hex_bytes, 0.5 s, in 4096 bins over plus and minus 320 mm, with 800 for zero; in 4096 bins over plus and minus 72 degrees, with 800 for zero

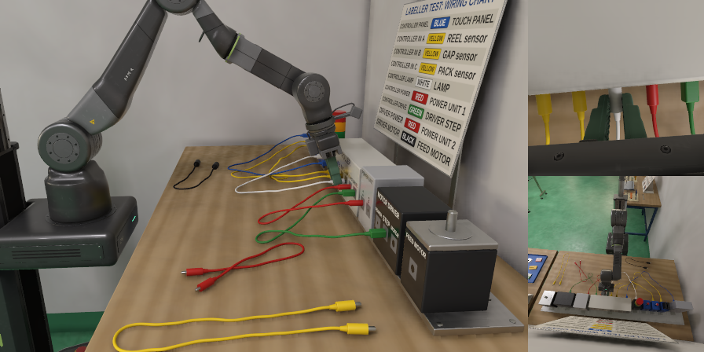R 174 321 993, 30 95 1, 5 0 -100, 13. Base. Camera 1242, 0 30 95, 100 1 0

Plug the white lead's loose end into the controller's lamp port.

80C7FE801800800800FED800800800
